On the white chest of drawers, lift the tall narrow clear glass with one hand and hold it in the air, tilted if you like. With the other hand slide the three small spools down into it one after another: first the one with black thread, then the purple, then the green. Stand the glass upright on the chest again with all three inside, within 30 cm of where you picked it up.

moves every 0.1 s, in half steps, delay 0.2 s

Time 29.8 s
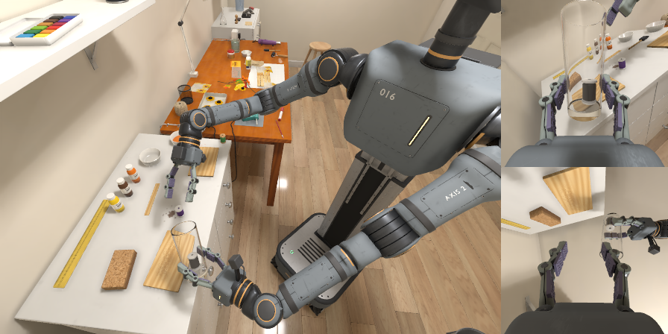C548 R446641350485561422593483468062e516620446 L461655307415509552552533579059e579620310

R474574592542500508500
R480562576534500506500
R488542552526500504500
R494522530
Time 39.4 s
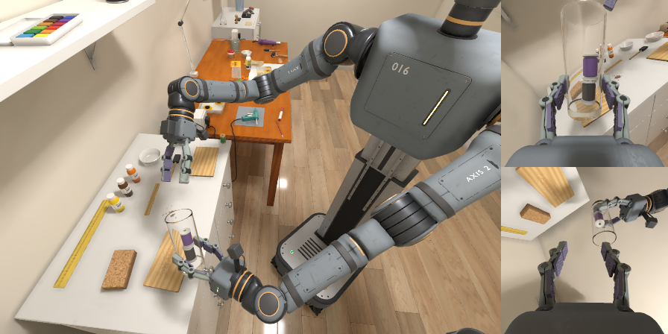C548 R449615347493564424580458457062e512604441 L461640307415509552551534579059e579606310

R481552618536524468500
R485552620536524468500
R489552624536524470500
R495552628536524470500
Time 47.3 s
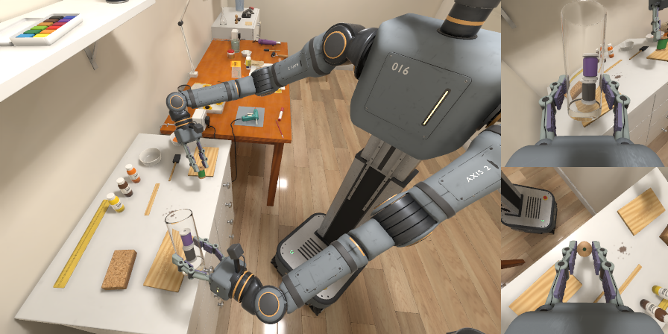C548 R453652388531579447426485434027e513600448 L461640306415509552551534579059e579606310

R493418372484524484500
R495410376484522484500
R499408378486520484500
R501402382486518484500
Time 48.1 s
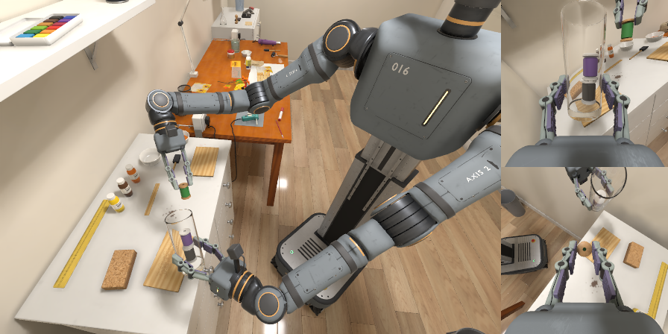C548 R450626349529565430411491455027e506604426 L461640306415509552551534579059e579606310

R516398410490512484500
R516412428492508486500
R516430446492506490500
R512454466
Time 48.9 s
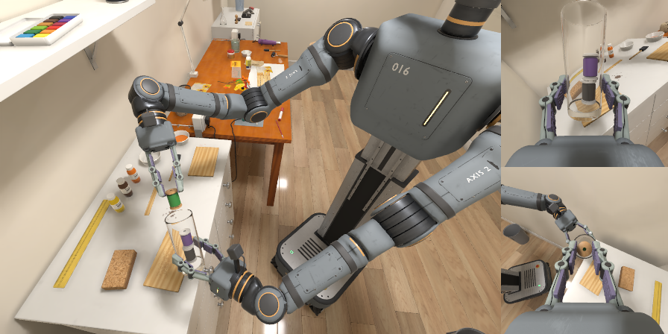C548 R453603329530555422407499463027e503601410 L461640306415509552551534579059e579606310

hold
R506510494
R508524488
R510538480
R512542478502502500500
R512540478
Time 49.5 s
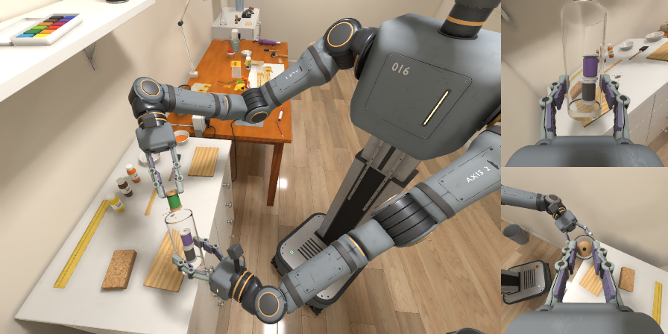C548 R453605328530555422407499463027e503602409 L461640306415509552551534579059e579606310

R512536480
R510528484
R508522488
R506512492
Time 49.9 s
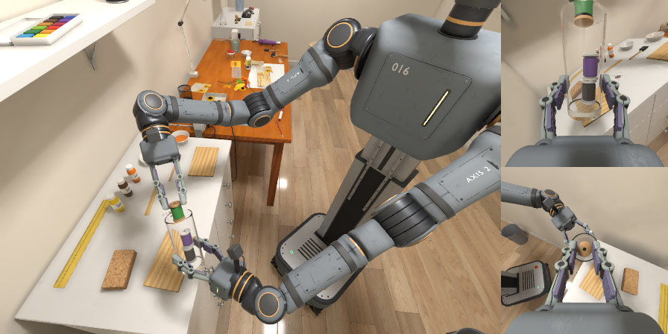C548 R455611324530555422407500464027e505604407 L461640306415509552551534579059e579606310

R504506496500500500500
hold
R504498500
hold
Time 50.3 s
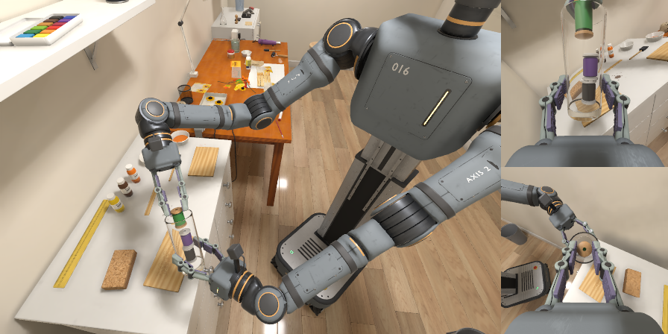C548 R455614323530555422407500464027e506605406 L461640306415509552551534579059e579606310

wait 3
R504496502
hold
hold
R504498502500500500540
R504498502500500500540
R504498500500500500540
R504496500500500500540
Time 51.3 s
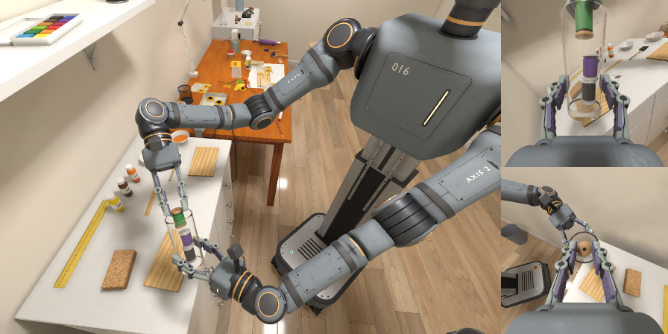C548 R455615323530555422407500464027e506605406 L461640306415509552551534579059e579606310

R504496500500500500540
R504496500500500500540
R504496500500500500532
hold
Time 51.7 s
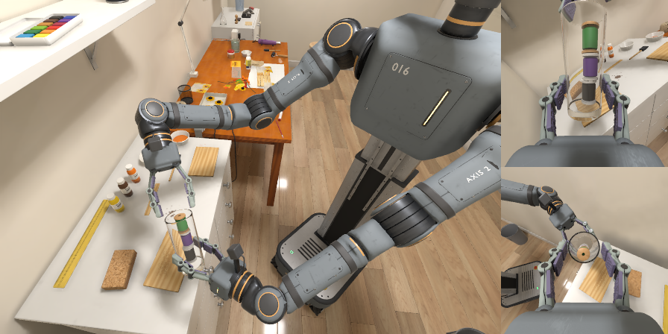C548 R455615323530555422407500464069e506605406 L461640306415509552551534579059e579606310

hold
hold
R502494506
R498490516504500502500
R496496524508500504500
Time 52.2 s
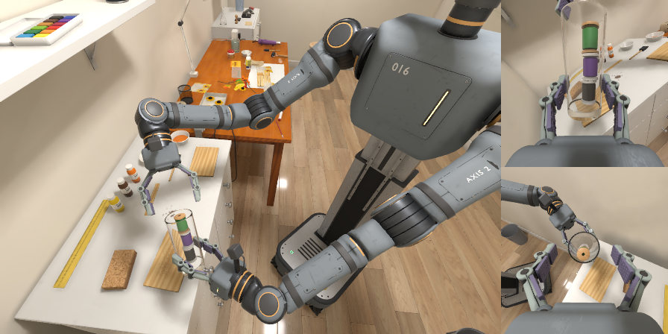C548 R455614323530555422407501464094e506605406 L461640306415509552551534579059e579606310

R494510526514500506500
R496518522514500506500
hold
hold
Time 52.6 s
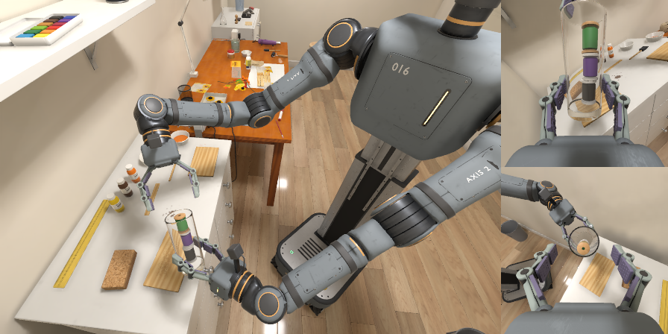C548 R453615326529559425407500464094e505604407 L461640307415509552551534579059e579606310

hold
hold
hold
R510510486500500500512
R516522472
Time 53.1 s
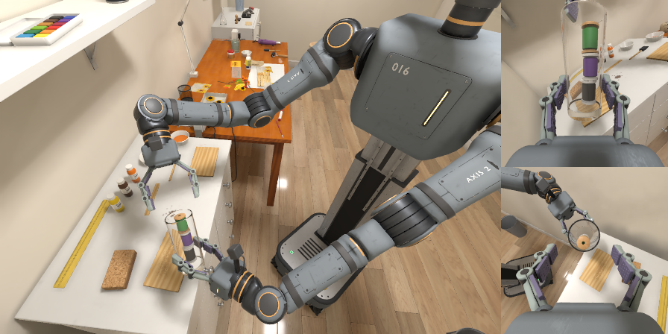C548 R453617327528562427407500464094e505604407 L461640306415509552551534579059e579606310

R522536456
R524542450502500502500
R524540452
R520534458
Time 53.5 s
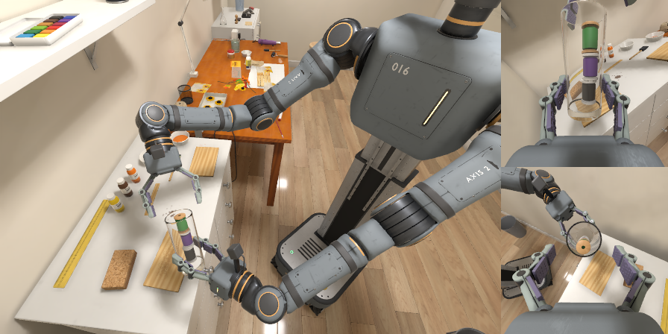C548 R455620323529562427407500464103e507606405 L461640306415509552551534579059e579606310

R516528468500500502500
R514520476
R512512484
hold
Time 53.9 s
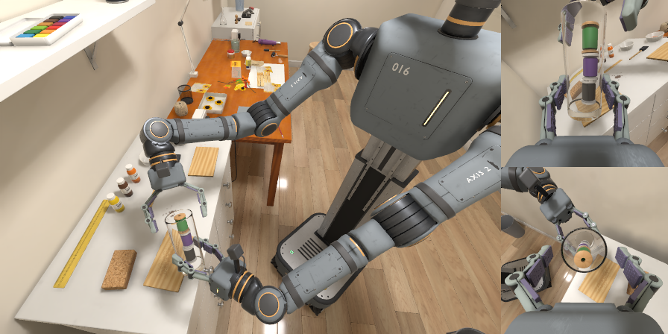C548 R457626316528562427407500464106e509607400 L461640306415509552551534579059e579606310

hold
R504498500
hold
hold
R504496500500500500460
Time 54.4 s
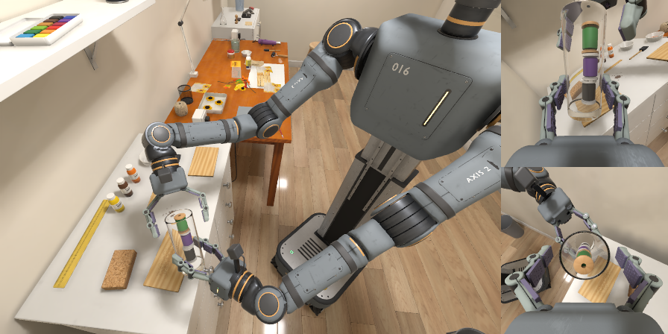C548 R458628315528562427407500464106e511608399 L461640306415509552551534579059e579606310

R504496500500500500460
R504496500500500500460
R504496500500500500460
R504498500500500500460
R504498502500500500466
hold
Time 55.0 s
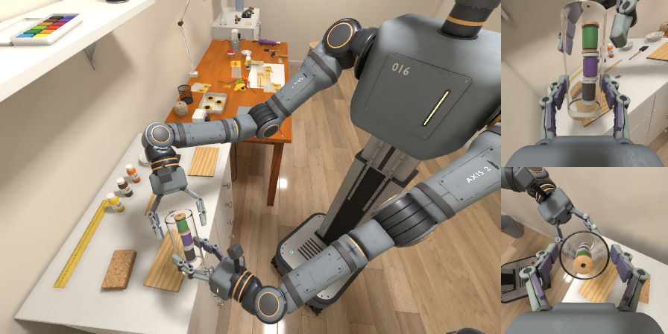C548 R458628315528562427407500464083e510608399 L461640306415509552551534579059e579606310

hold
hold
hold
L506494502500500500540
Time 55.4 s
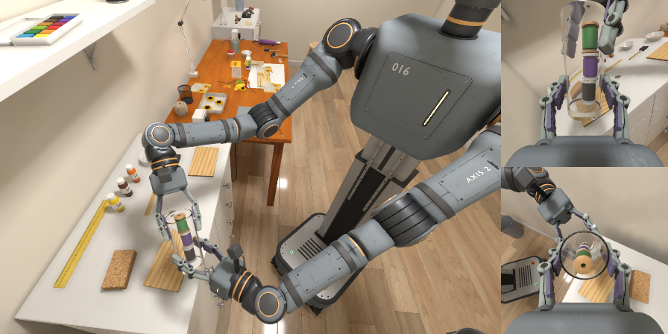C548 R458628315528562427407500464062e510608399 L461640307415509552551534579059e579606310

R504496500 L506494502500500500540
L506494502500500500540
L506496502500500500540
L508496500500500500530
L506496500
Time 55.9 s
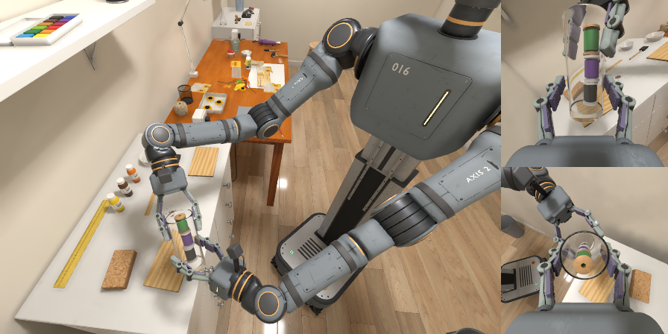C548 R458628315528563427407500464062e510608399 L461640307415509552551534579076e579606311

hold
L506496502
L512496498
L520494494
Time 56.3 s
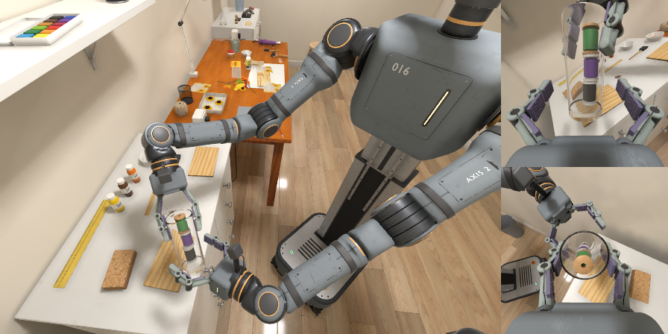C548 R458628315528563427407500464062e510608398 L461640306415509552551534579106e579606311

L538492482
L558490468
R500498510500500502500 L576490458
R490500526502500502500 L586488450
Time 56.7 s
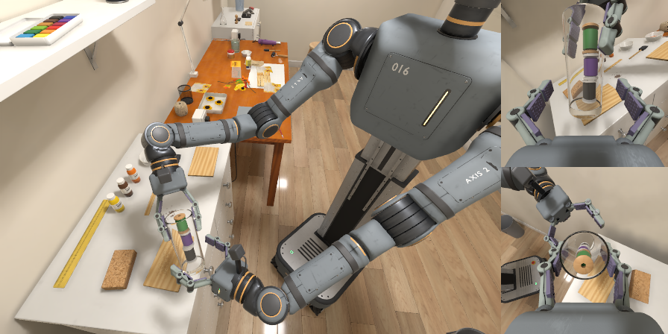C548 R458628315528562427407500464062e510608398 L463640305415509552552534579106e581608311

R482508554508498504500 L584488454
R480516588516496508500 L572490460
R483524616522494510500 L552492474
R489528638528492514500
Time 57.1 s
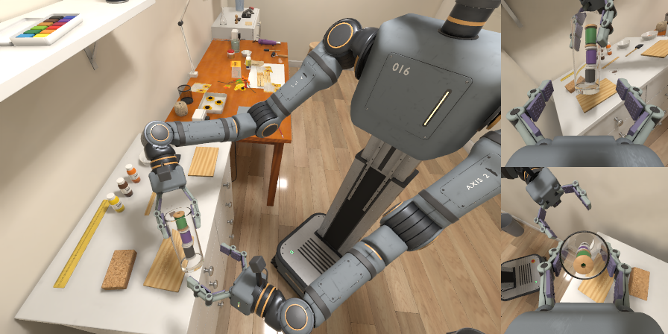C548 R456628318528564428407500463062e510607400 L475639298415510551551534579106e591617313

R491530648530490514500 L516496494
R493530652532490514500 L508496498
R493532652532490514500
R495532652532490514500
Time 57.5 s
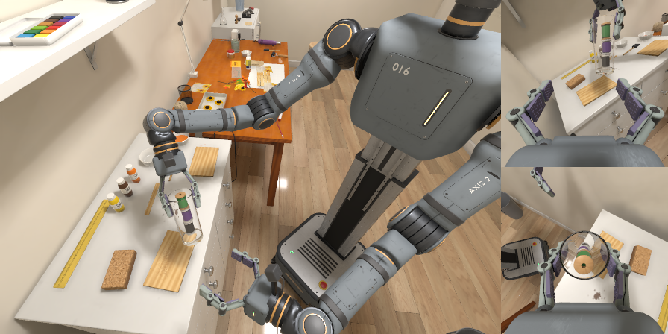C548 R453633337525574438408498460062e509608412 L481638295415509552552534579106e595619312

R495532648532490514500
R497534642532490512500
R497538630528492512500
R497542616526492510500
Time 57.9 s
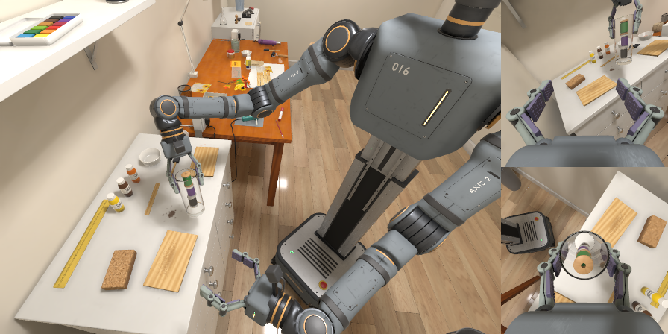C548 R452639360522585453411498455062e509607426 L481638295415509552552534579106e595619312

R498550594520494508500
R500556568516496506500
R500560542
R502558522
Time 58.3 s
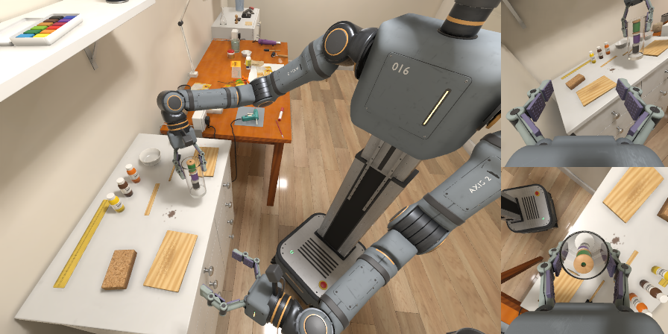C548 R451646379518592466413500451062e511605438 L481638295415509552552534579106e595619312

R504548510
R504538504502500502500
R504526502
hold
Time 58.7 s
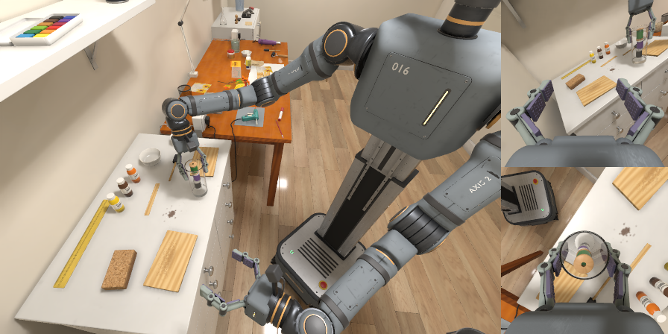C548 R450655384517594470413500451062e513606439 L481638295415509552552534579106e595619312

hold
hold
hold
R504498502500500500540
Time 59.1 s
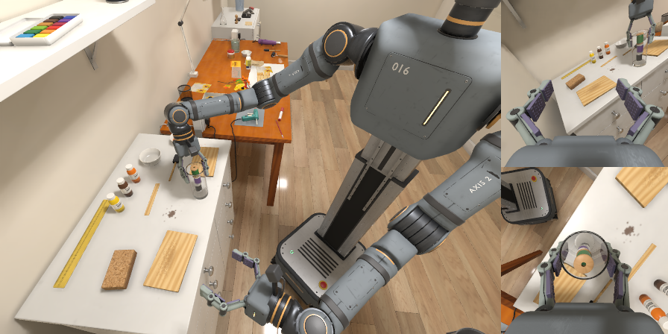C548 R450659384517594471413500451062e514607438 L481638295415509552552534579106e595619312

R504498502500500500540
R504498502500500500540
R504496500500500500540
hold
R502496500
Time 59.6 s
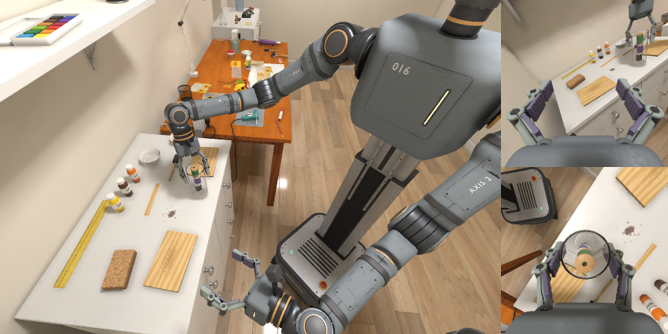C548 R450659384517594471413500451076e514607438 L481638295415509552552534579106e595619312

hold
hold
R502490502
R500474508
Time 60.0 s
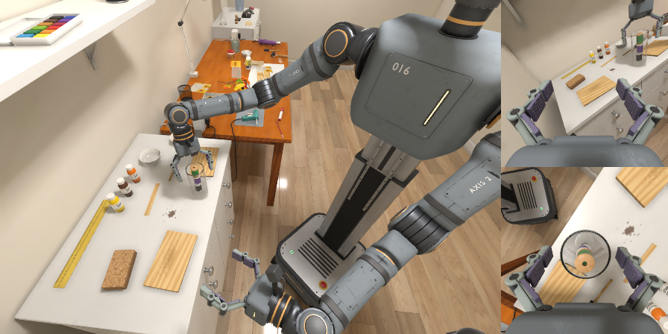C548 R450659384517594471413500451106e513607438 L481638295415509552552534579106e595619312

R496452514
R492428522
R488406526
R488388528
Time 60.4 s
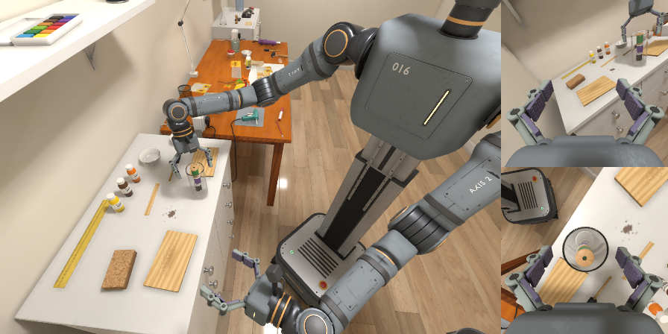C548 R449655385517594471413500451106e513606439 L481638295415509552552534579106e595619312

R488382528
R490384524
R494398520
R496418516
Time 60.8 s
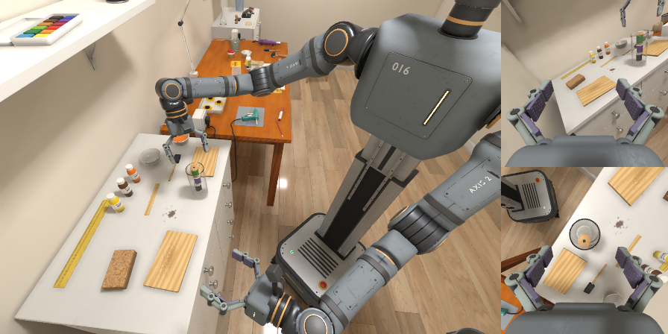C548 R447639390517594471413500451106e509599444 L481638295415509552552534579106e595619312

R498442512
hold
hold
R504492500
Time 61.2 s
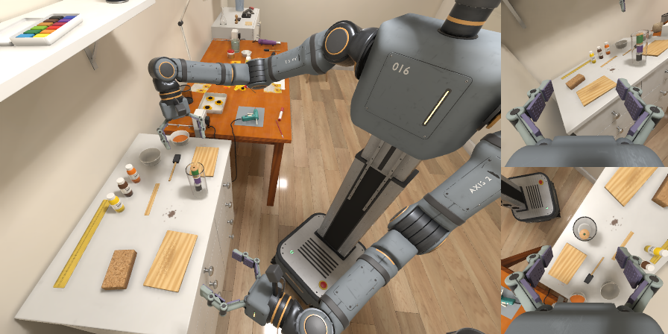C548 R446627392517594471413500451106e506593446 L481638295415509552552534579106e595619312

hold
hold
hold
hold
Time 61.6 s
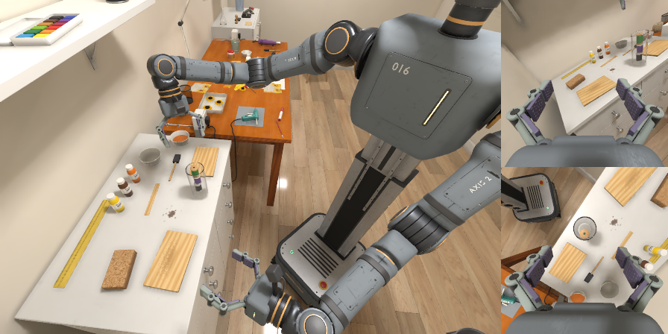C548 R445626392517594471413500451106e506592446 L481638295415509552552534579106e595619312

hold
hold
hold
hold
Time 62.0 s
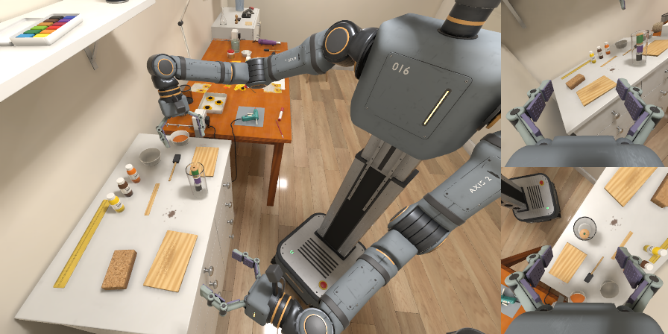C548 R445625392517594471413500451106e506592446 L481638295415509552552534579106e595619312

hold
hold
hold
hold
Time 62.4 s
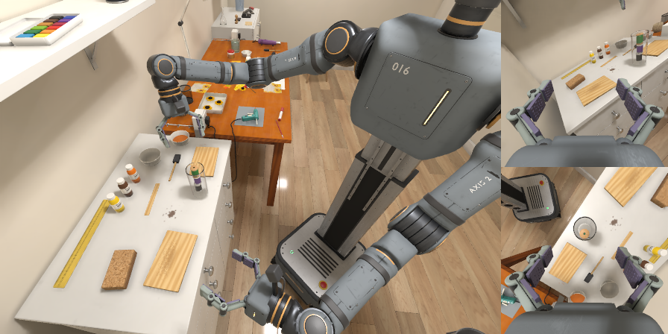C548 R445625392517594471413500451106e506592446 L481638295415509552552534579106e595619312

done
